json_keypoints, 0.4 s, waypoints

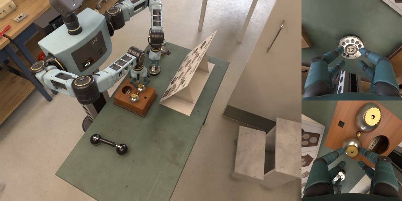R 339 103 973, 0 0 -100, -77 -64 0, 33, tips 19 -24 131, 19 25 131, -19 24 131, -19 -24 131. L 292 278 930, -10 -8 -99, 58 -81 1, 34, tips 18 25 131, 19 -25 131, -19 -25 131, -19 25 131. Base. Camera 877 -399 1953, -36 39 -85, 78 62 -5
{"right": {"points": [338.8, 102.4, 1093.4, 359.0, 119.3, 973.4, 318.2, 85.7, 973.5], "thumb": [18.7, -24.3, 130.8], "index": [18.6, 24.8, 131.2], "middle": [-18.6, 24.1, 131.3], "ring": [-18.6, -23.8, 130.6]}, "left": {"points": [303.2, 287.1, 1049.2, 307.5, 255.7, 930.3, 275.9, 299.9, 929.9], "thumb": [18.3, 25.1, 130.6], "index": [18.6, -25.5, 130.7], "middle": [-18.6, -24.6, 130.9], "ring": [-18.6, 24.9, 131.2]}, "base": [0.0, 0.0, 0.000]}

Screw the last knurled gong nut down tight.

{"right": {"points": [332.8, 84.0, 1093.9, 326.0, 109.6, 973.9, 339.0, 57.9, 974.0], "index": [18.6, 24.9, 131.2], "middle": [-18.6, 24.0, 131.5], "ring": [-18.6, -24.2, 130.6]}, "left": {"thumb": [18.2, 25.0, 130.7], "index": [18.6, -25.5, 130.6], "middle": [-18.6, -24.5, 130.6], "ring": [-18.6, 24.7, 131.3]}, "base": [-0.1, 0.0, 0.000]}
